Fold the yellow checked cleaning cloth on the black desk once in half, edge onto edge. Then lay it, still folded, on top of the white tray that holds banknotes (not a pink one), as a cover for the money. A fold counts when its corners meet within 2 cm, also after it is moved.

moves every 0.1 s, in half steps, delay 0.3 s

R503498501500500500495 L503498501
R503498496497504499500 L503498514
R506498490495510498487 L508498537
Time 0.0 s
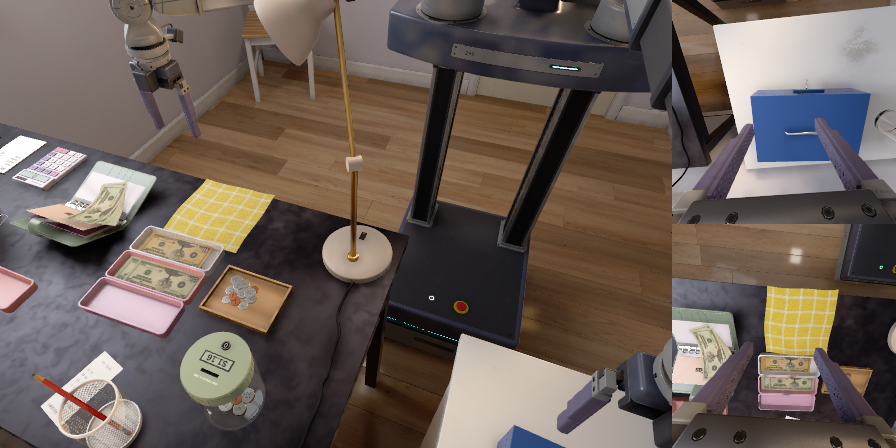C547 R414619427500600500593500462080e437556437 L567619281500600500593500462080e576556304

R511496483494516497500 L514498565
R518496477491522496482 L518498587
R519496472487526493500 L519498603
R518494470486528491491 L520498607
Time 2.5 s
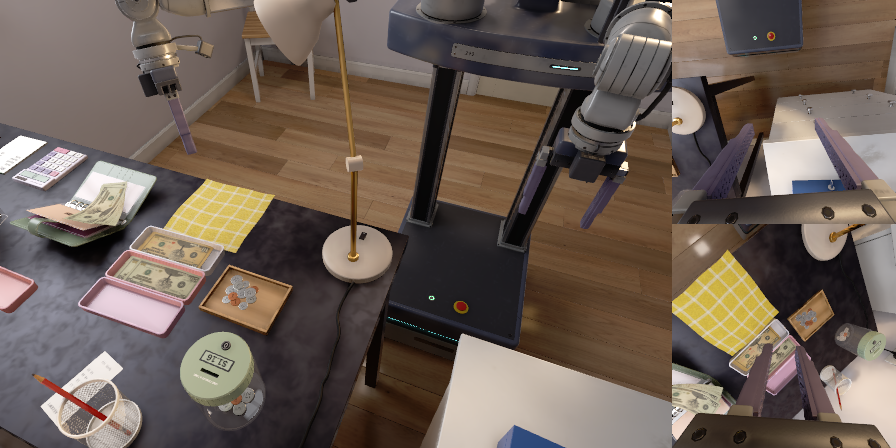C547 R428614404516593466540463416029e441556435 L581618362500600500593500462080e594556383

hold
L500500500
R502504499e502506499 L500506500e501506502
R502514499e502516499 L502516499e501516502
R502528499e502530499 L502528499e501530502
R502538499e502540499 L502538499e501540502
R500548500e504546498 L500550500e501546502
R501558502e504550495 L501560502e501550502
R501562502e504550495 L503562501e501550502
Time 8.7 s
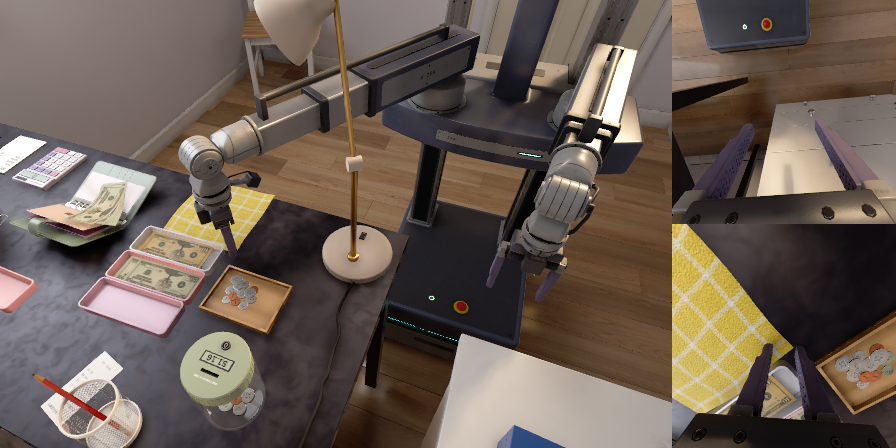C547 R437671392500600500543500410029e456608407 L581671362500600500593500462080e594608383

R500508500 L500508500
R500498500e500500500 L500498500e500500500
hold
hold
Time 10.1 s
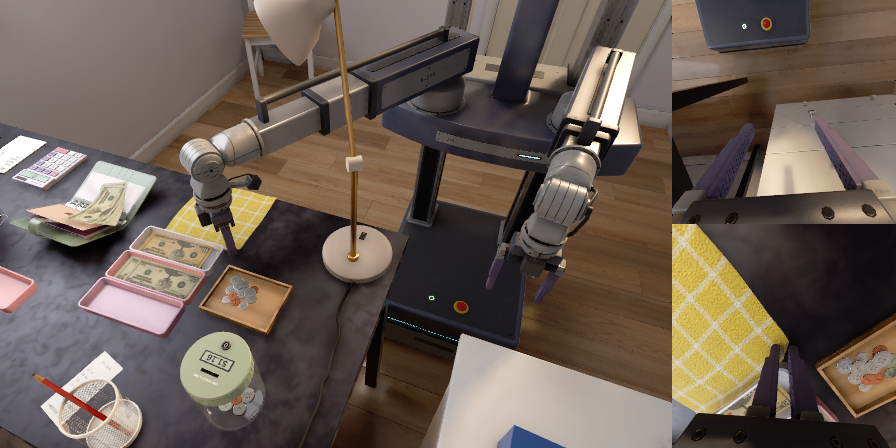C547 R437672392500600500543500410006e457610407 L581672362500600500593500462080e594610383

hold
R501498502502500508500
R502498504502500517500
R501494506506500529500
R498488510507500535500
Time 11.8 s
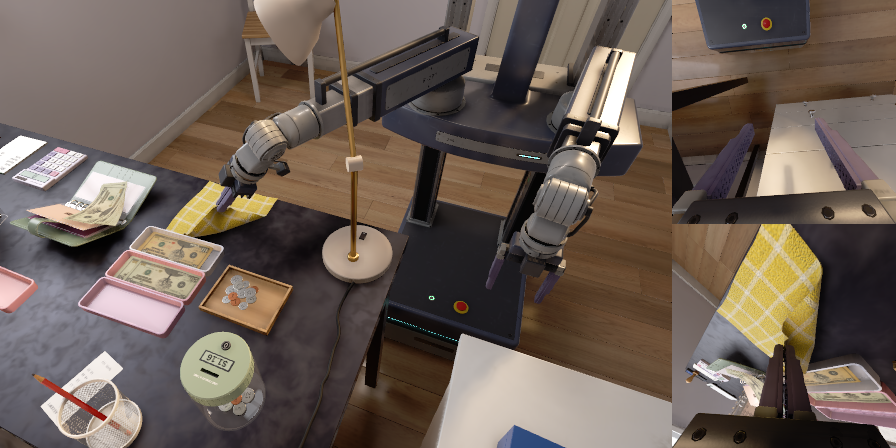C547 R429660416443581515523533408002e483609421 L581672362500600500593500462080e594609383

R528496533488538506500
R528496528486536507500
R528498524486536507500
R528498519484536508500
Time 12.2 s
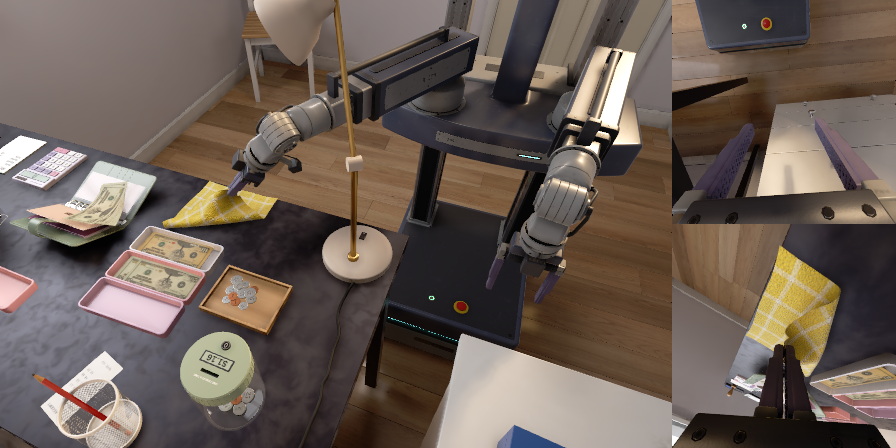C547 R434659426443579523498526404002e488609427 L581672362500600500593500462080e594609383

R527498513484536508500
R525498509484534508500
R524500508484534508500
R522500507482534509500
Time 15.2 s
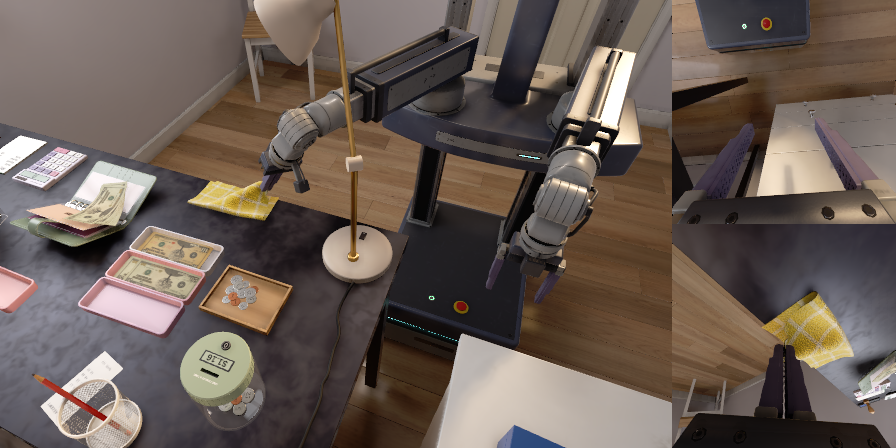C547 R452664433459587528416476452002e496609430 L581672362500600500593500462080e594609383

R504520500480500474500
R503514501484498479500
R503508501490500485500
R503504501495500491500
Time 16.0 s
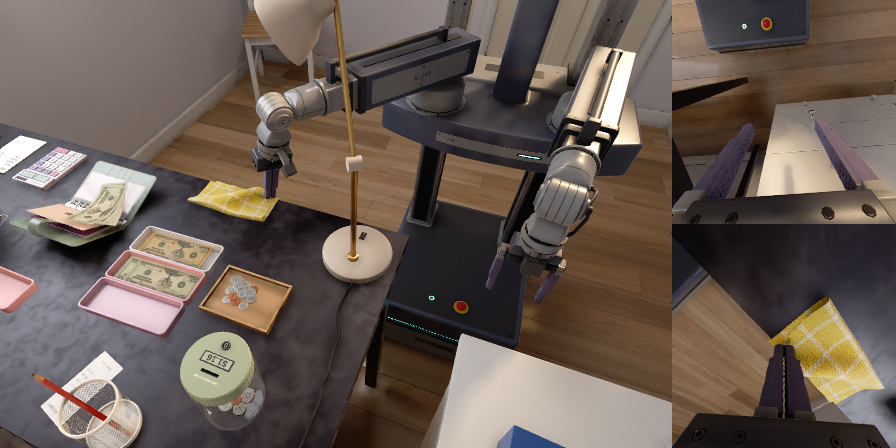C547 R453671433481598506411486457002e486609442 L581672362500600500593500462080e594609383

R500498500500500500511
hold
hold
hold
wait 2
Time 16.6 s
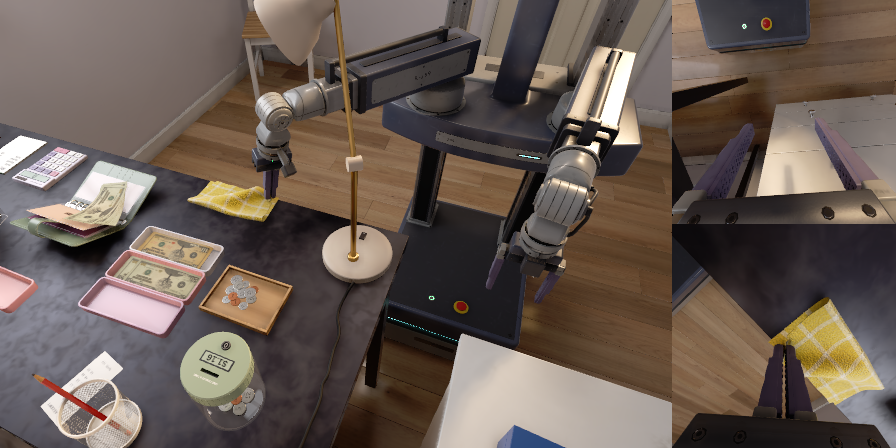C547 R453671433482598506411486457007e486609442 L581672362500600500593500462080e594609383

R503500501504500495495
R510500502511502490500
R515500503511502487500
R518500504504500491510
R514500506500500496507
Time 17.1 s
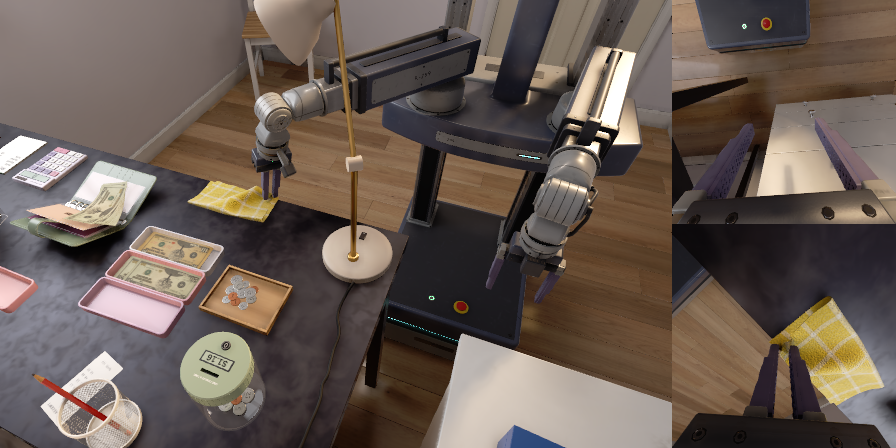C547 R453671433483598508411488457013e486609441 L581672362500600500593500462080e594609383

hold
R503498501499500498500
hold
R502498499
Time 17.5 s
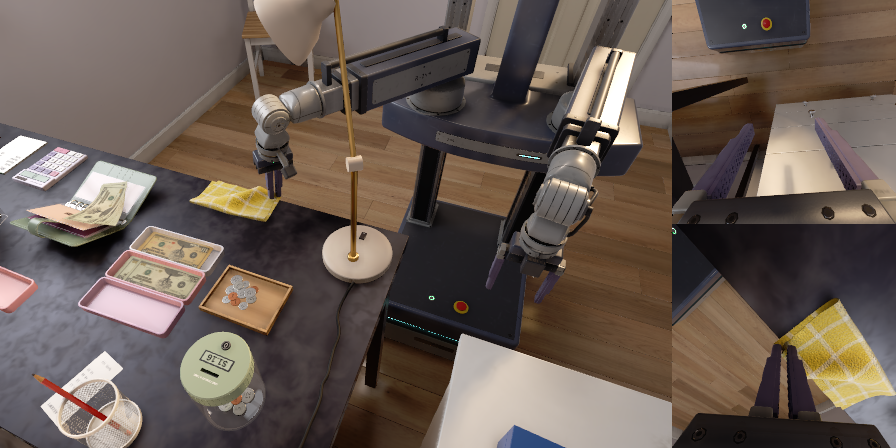C547 R456671434489599511410495457012e484609440 L581672362500600500593500462080e594609383

hold
hold
hold
R511500503499500498500
R521500505500500496500
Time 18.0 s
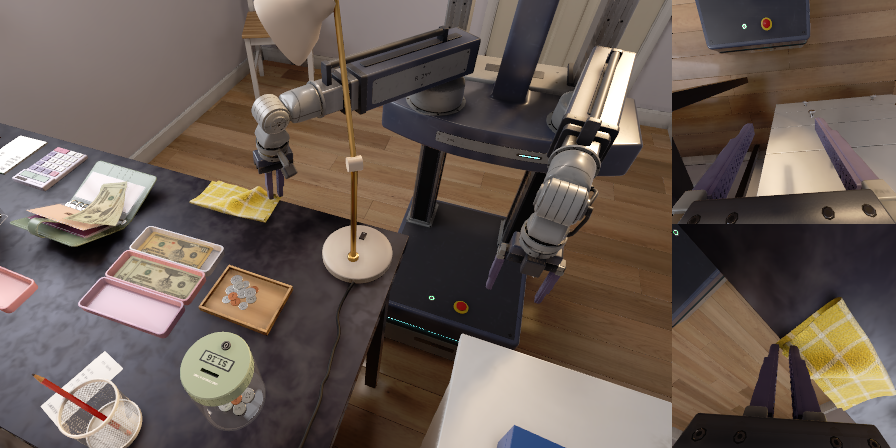C547 R456671434489599511410495457013e484609440 L581672362500600500593500462080e594609383

R518500504500500496500
hold
hold
hold
R503496501505500506500
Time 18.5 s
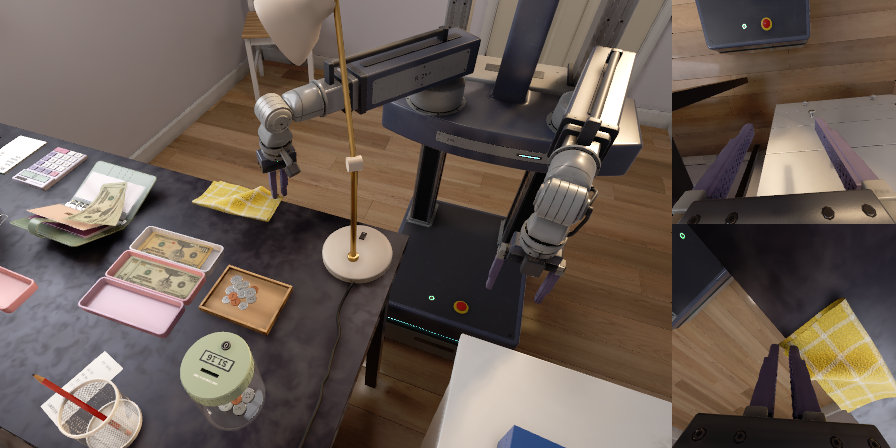C547 R459672435491599511410497457013e486609441 L581672362500600500593500462080e594609383

R505492502512498514504
R508486503520498521500
R505478502525496526509
R494474497525490527500
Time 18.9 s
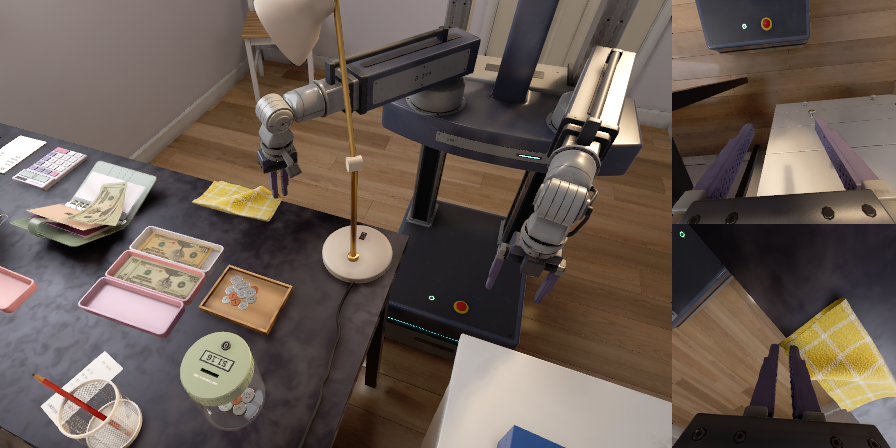C547 R459671435489599513410496457013e486609441 L581672362500600500593500462080e594609383

R479472490520482526503
R466478486512474519500
R459486483506466512503
R457492482506462503500
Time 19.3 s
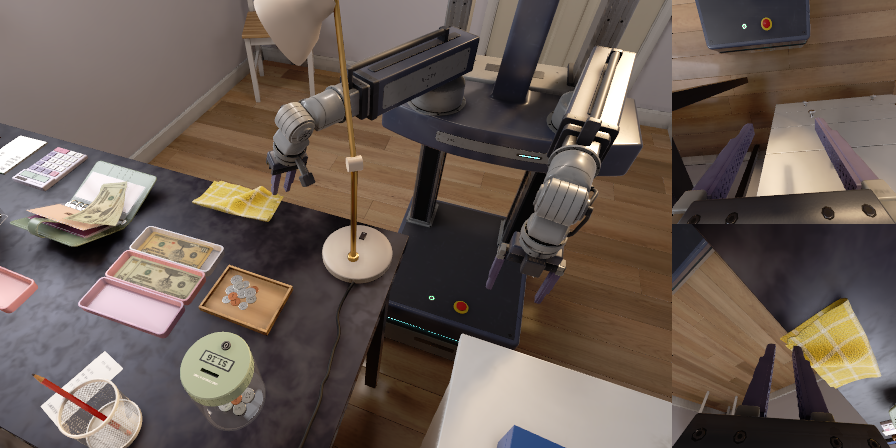C547 R459667435472592527414488451024e495609435 L581672362500600500593500462080e594609383

R454494481509460500500
R451496480512462496500
R451496480515462494500
R445498477517464493500
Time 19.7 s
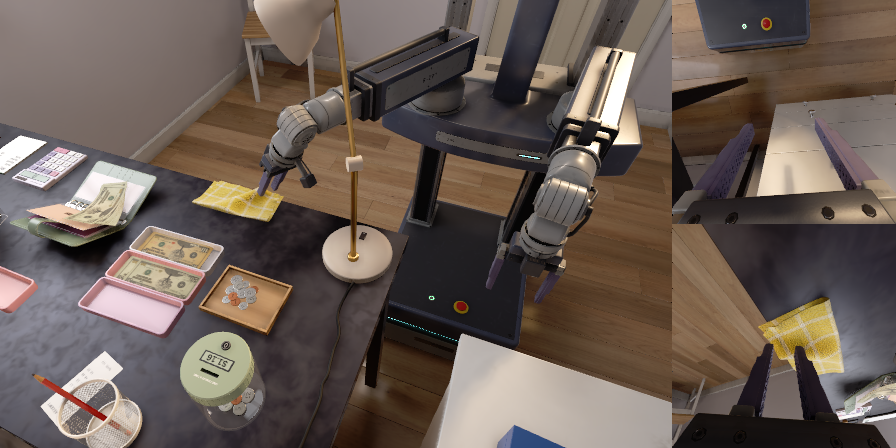C547 R451665432460589524428486432027e496609433 L581672362500600500593500462080e594609383

R442500476515464490500
R442506476509468486500
R449512479502472483500
R460512485497478486500
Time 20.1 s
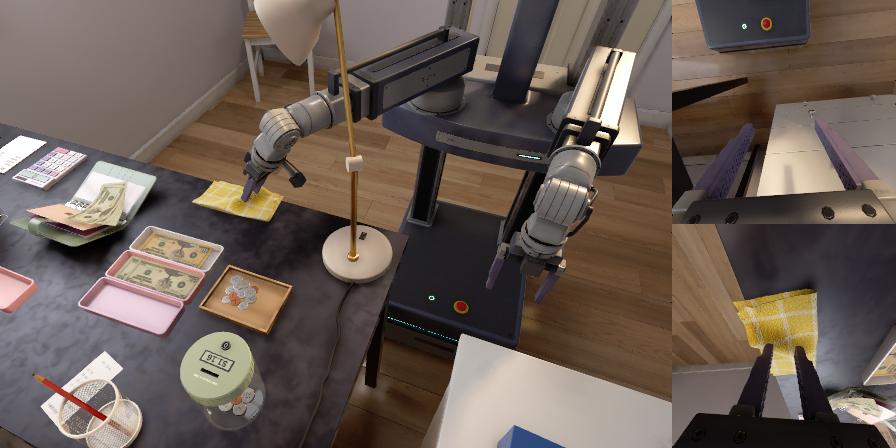C547 R441665427458588522447496415027e488609430 L581672362500600500593500462080e594609383

R472508490494484489500
R487504493
hold
hold
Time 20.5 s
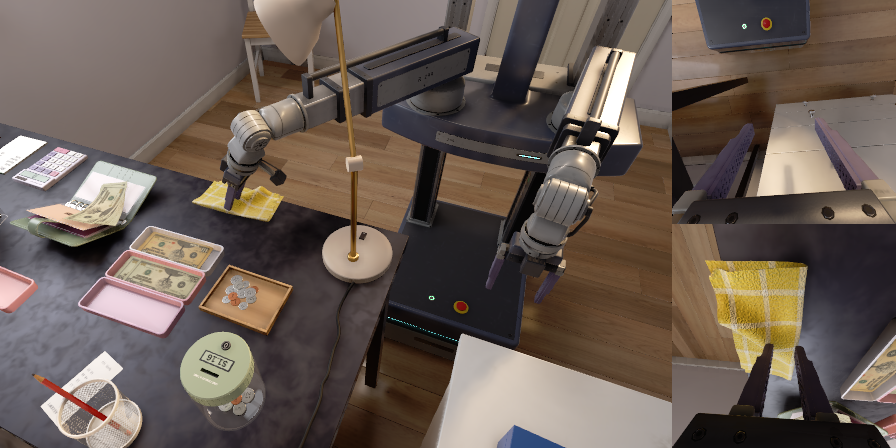C547 R431667424464592516463502407027e476609427 L581672362500600500593500462080e594609383

R502498499500500500500
hold
R500502500498500496500
R500508500496500488500
R500516500491500478500
R500518500489500470500
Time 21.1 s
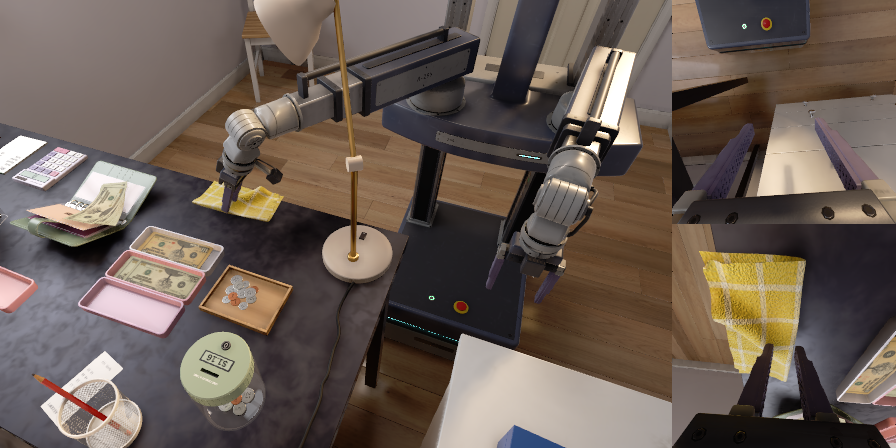C547 R430668423465592514465501406027e473609428 L581672362500600500593500462080e594609383

R500516500487500466500
R499512498486500464500
R501506497487500471500
R500502500491500478500
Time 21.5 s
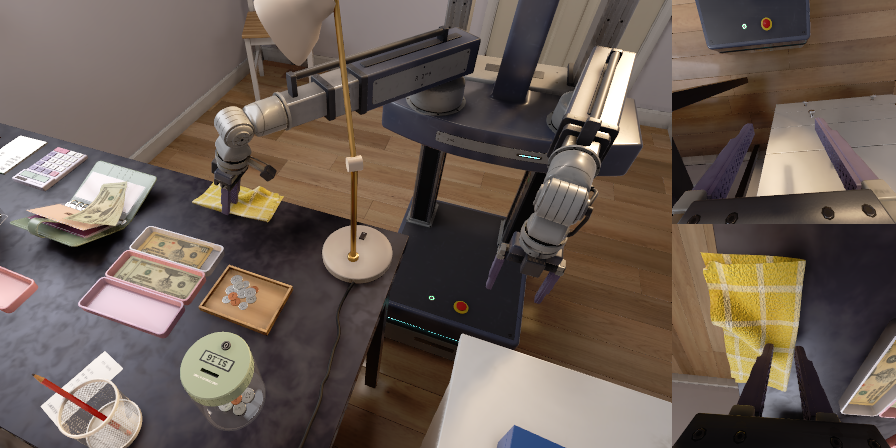C547 R430670423477597510465501406027e466609430 L581672362500600500593500462080e594609383

R502500499493500486500
R502500499496500493490
R502500499499500498490
R500500500500500500490
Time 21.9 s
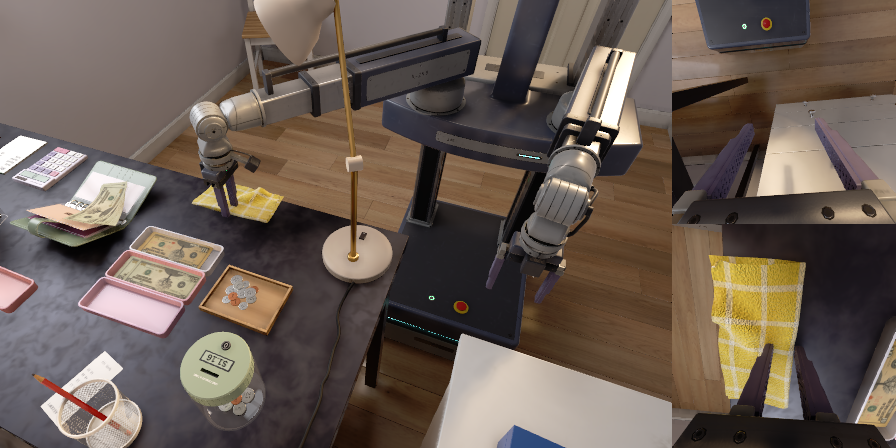C547 R430672423497600502465500406027e455609433 L581672362500600500593500462080e594609383

hold
R500500500498500501490
R501500497499500503491
R501500497499500503492
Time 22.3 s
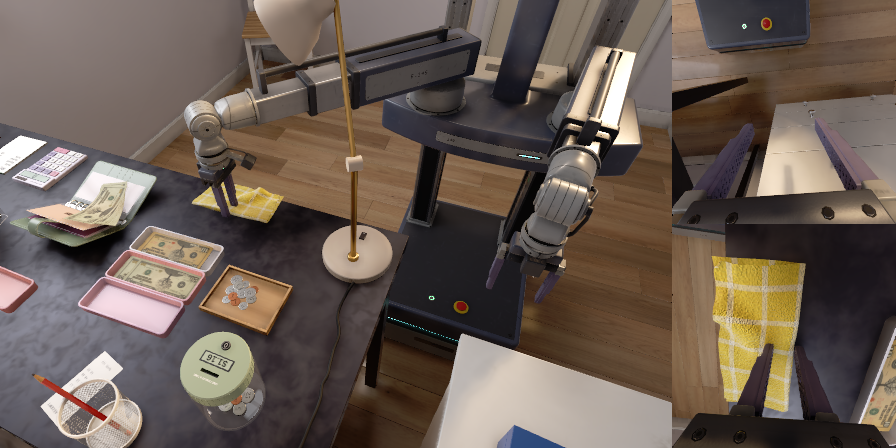C547 R430672423500600500466500406026e452609434 L581672362500600500593500462080e594609383

hold
R499500498500500500495
hold
hold
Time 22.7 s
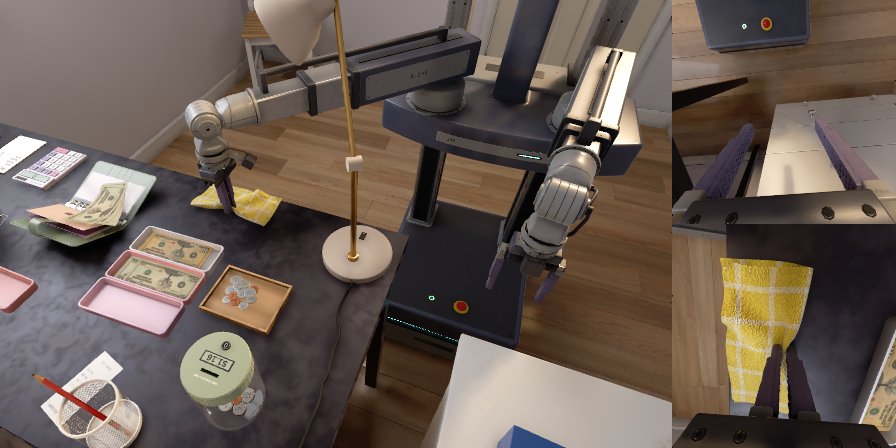C547 R430672423500600500466500406007e453609434 L581672362500600500593500462080e594609383

hold
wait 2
R498498496491500505500
R497498495481500507500
R494494492471500513500
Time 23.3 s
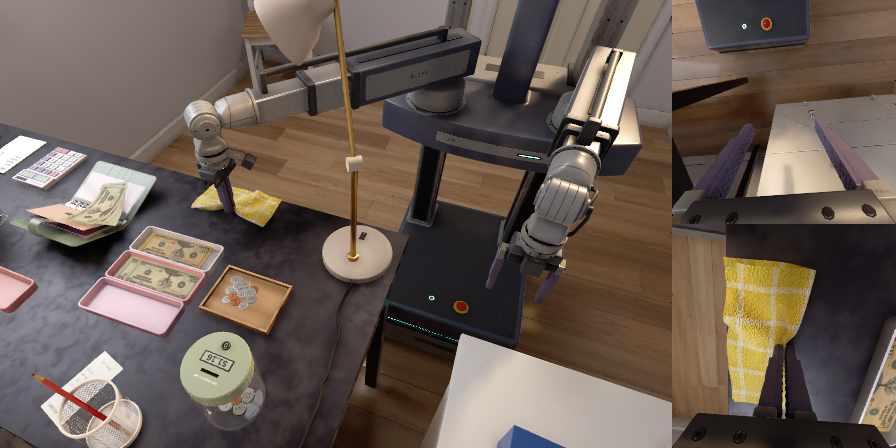C547 R430672423500600500466500406003e452609434 L581672362500600500593500462080e594609383

R491488487464500514500
R488482481461500516500
R484474479460500514500
R477468469461500516500
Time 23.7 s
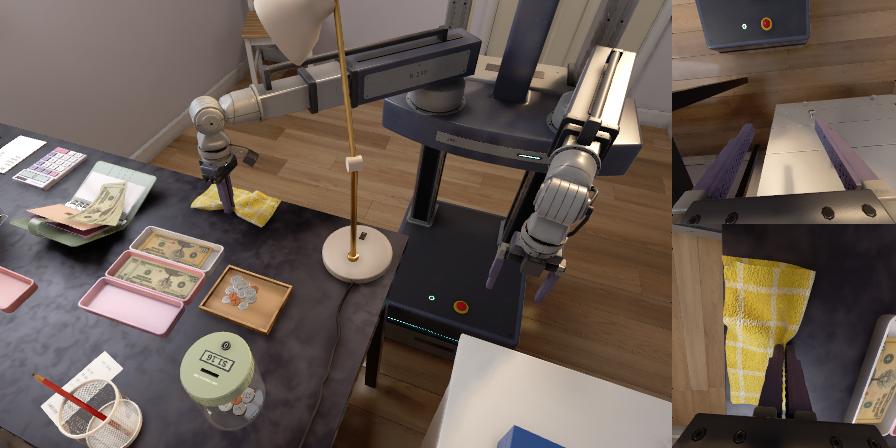C547 R430672422497599490466490407003e455609439 L581672362500600500593500462080e594609383

R470464459463500515500
R465464450468500512500
R461468446473500509500
R457476443483500507500
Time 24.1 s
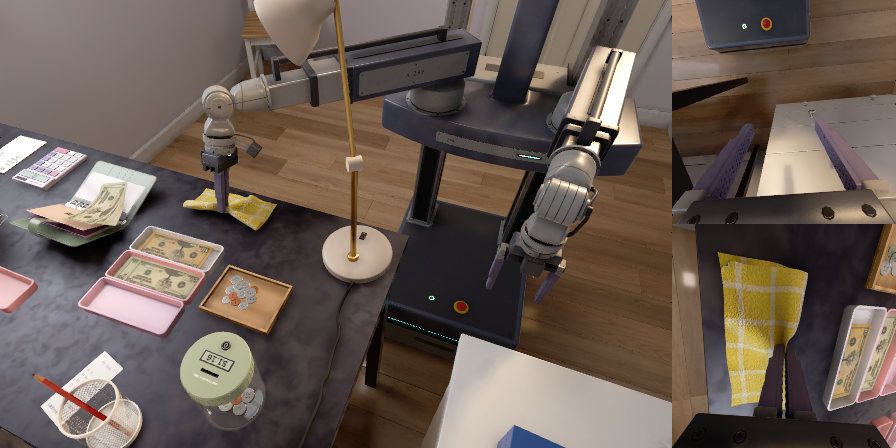C547 R427668418488593465468462413003e458610449 L581672362500600500593500462080e594610383

R459486442490500503500
R459492442
R459496442498500501500
R460498444
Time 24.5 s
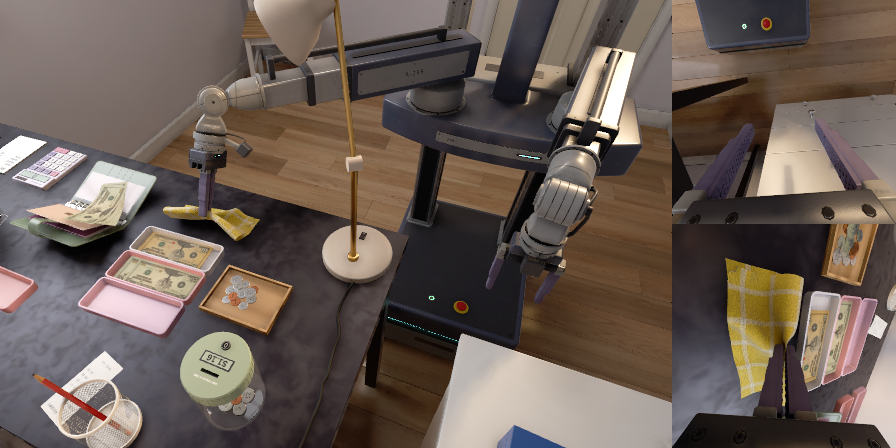C547 R419662408482584449471445421003e454609448 L581672362500600500593500462080e594609383

R463500442503500501500
R470506446506500499500
R476510449510500497500
R481510460510500497500
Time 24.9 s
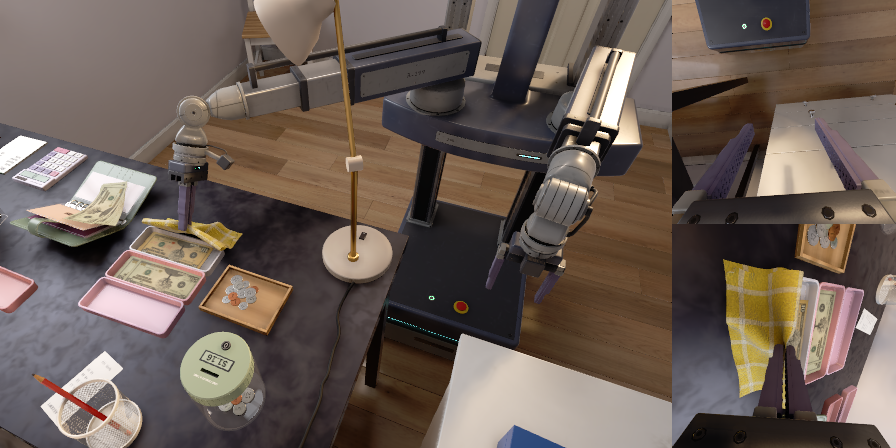C547 R411662397481583447472444422003e446609439 L581672362500600500593500462080e594609383

R488508472507500496500
R493504486504500498500
hold
R502498499
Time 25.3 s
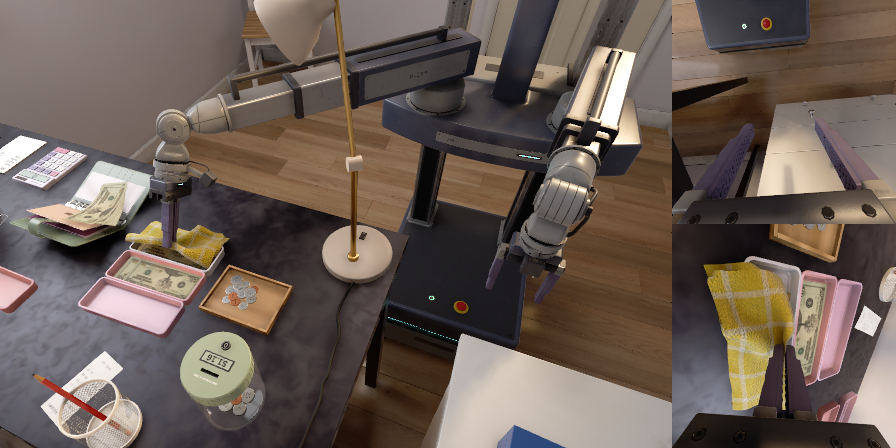C547 R405664387483586452471449419003e439609428 L581672362500600500593500462080e594609383

hold
hold
R502498499500500500500
hold
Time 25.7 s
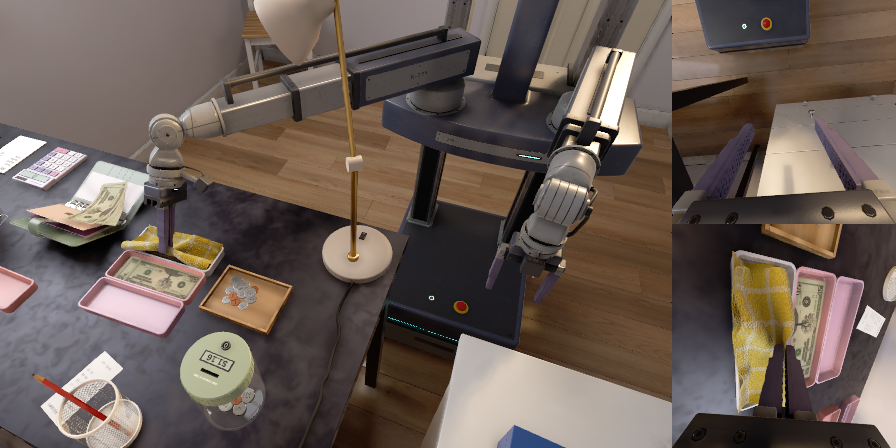C547 R404664385484587454471451418003e437609425 L581672362500600500593500462080e594609383

hold
hold
R500498500500500500517
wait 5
R503494501496500502492
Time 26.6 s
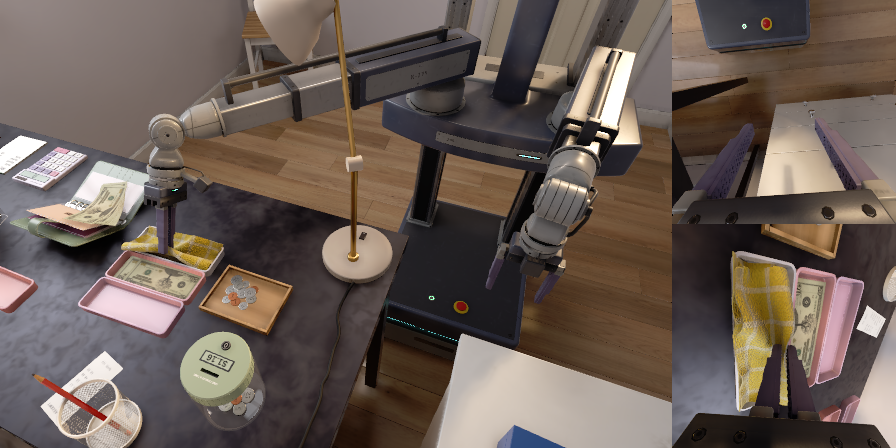C547 R404664385484587454470451418011e437609425 L581672362500600500593500462080e594609383

R503486501488500504500
R504474503480500506506
R503462510473500509500
R507458530472500510518
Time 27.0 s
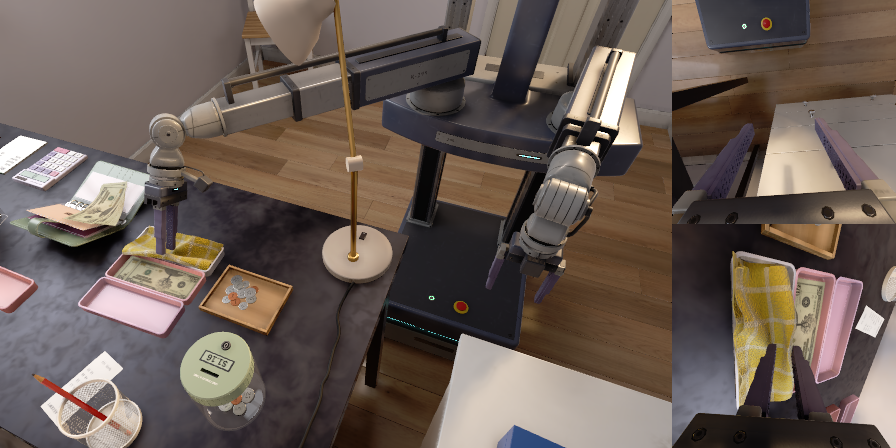C547 R405664385483586453471450419020e437609425 L581672362500600500593500462080e594609383

R512458557473500509500
R516464579480500508500
R517474590485500506500
R518482592490500503500
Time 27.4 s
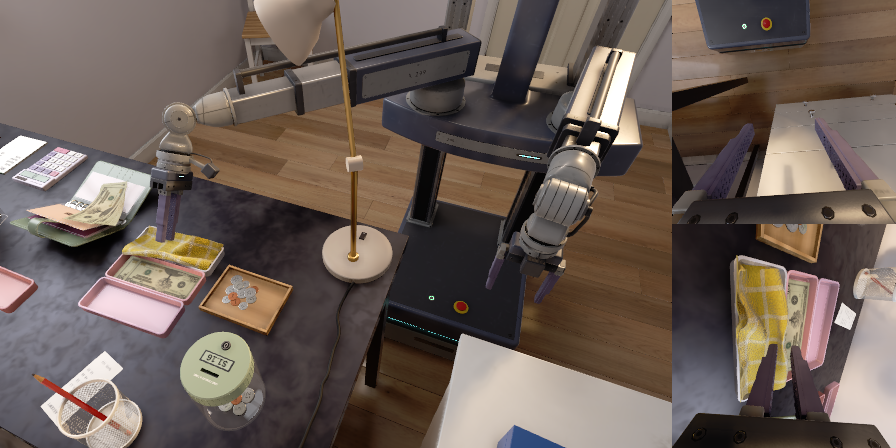C547 R405657389479576439474435429021e441609435 L581672362500600500593500462080e594609383

R518490587
R516494575498500501500
R513496556498500501500
R508496537
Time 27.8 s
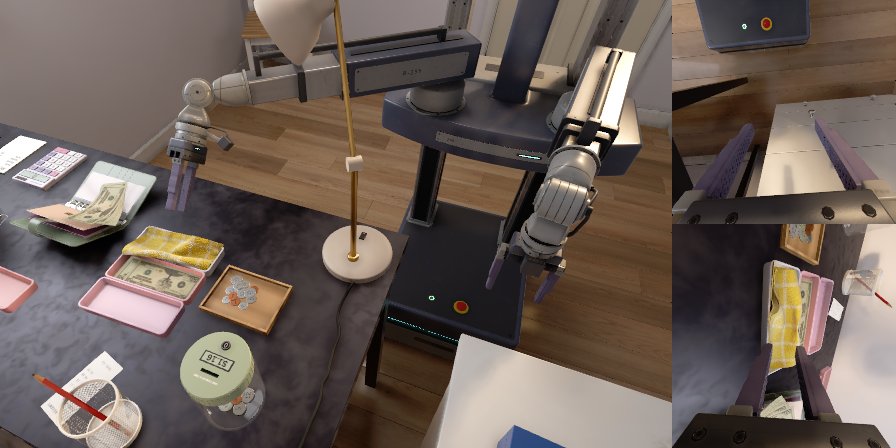C547 R408653406476569431476427435030e447609453 L581672362500600500593500462080e594609383

hold
hold
hold
hold
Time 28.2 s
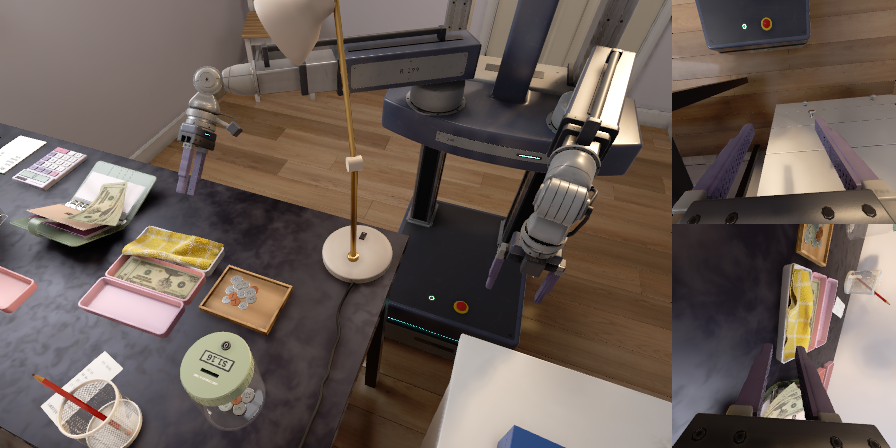C547 R411652416476568431477427436030e450609464 L581672362500600500593500462080e594609383

hold
hold
R502498499
hold
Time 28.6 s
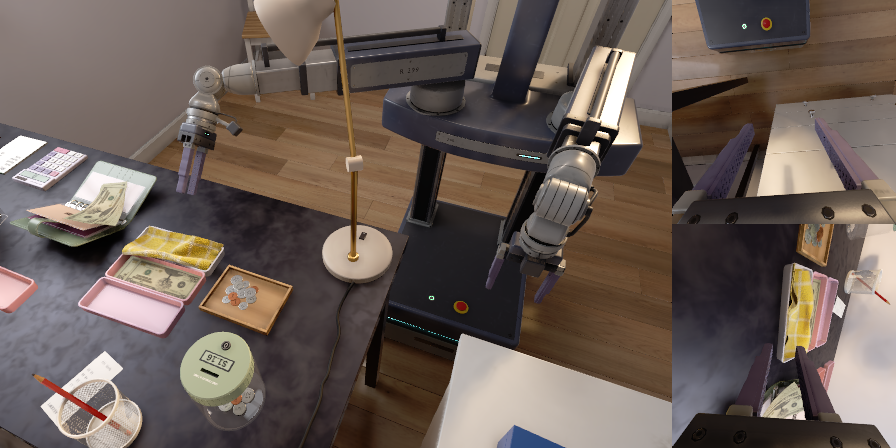C547 R411652417476568431477427436030e450609464 L581672362500600500593500462080e594609383

hold
hold
hold
hold
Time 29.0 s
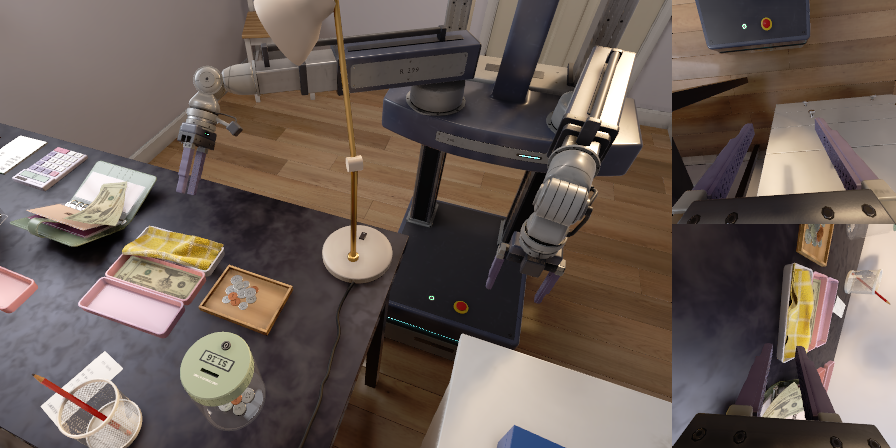C547 R411652416476568431477427436030e450609464 L581672362500600500593500462080e594609383

done
